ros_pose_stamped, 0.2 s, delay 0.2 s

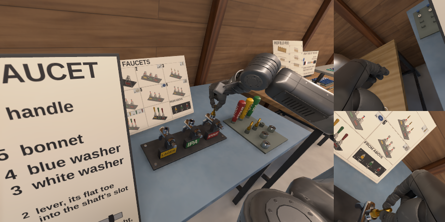R 314 -550 155, 0 -24 -97, 94 -33 9, 0, tips 16 38 124, 17 55 126, 6 44 65, -10 42 57, -21 41 52. L 340 269 237, 0 0 -100, -100 0 0, 96, tips 15 12 123, 21 -106 124, 4 -106 125, -13 -107 122, -28 -104 102. Base. Head -45 29. Camera 128 -64 439, 55 -61 -57, -69 -71 10
right_pose: {position: {x: 0.3140, y: -0.5496, z: 0.1547}, orientation: {x: 0.811, y: 0.572, z: -0.069, w: 0.102}}
right_gripper: {position: 0.0000}
right_thumb: {thumb_x: 0.0160, thumb_y: 0.0382, thumb_z: 0.1244}
right_index: {index_x: 0.0169, index_y: 0.0550, index_z: 0.1261}
right_middle: {middle_x: 0.0064, middle_y: 0.0441, middle_z: 0.0650}
right_ring: {ring_x: -0.0099, ring_y: 0.0425, ring_z: 0.0571}
right_little: {little_x: -0.0214, little_y: 0.0413, little_z: 0.0521}
left_pose: {position: {x: 0.3397, y: 0.2689, z: 0.2370}, orientation: {x: -0.708, y: 0.706, z: -0.002, w: 0.000}}
left_gripper: {position: 0.0960}
left_thumb: {thumb_x: 0.0151, thumb_y: 0.0120, thumb_z: 0.1231}
left_index: {index_x: 0.0211, index_y: -0.1057, index_z: 0.1242}
left_middle: {middle_x: 0.0040, middle_y: -0.1062, middle_z: 0.1253}
left_ring: {ring_x: -0.0125, ring_y: -0.1069, ring_z: 0.1215}
left_little: {little_x: -0.0281, little_y: -0.1044, little_z: 0.1022}
base: {forward: 0.0000, left: 0.0000, turn_left: 0.000}
head: {pan: -0.778, tilt: 0.504}

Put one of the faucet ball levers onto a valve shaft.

right_pose: {position: {x: 0.3136, y: -0.5507, z: 0.1499}, orientation: {x: 0.821, y: 0.558, z: -0.070, w: 0.101}}
right_thumb: {thumb_x: 0.0161, thumb_y: 0.0456, thumb_z: 0.1220}
right_index: {index_x: 0.0179, index_y: 0.0469, index_z: 0.1234}
right_middle: {middle_x: 0.0064, middle_y: 0.0442, middle_z: 0.0650}
right_ring: {ring_x: -0.0100, ring_y: 0.0423, ring_z: 0.0571}
right_little: {little_x: -0.0211, little_y: 0.0414, little_z: 0.0521}
left_pose: {position: {x: 0.3399, y: 0.2684, z: 0.2370}, orientation: {x: -0.708, y: 0.706, z: -0.002, w: 0.001}}
base: {forward: 0.0001, left: -0.0002, turn_left: 0.000}
head: {pan: -0.776, tilt: 0.504}
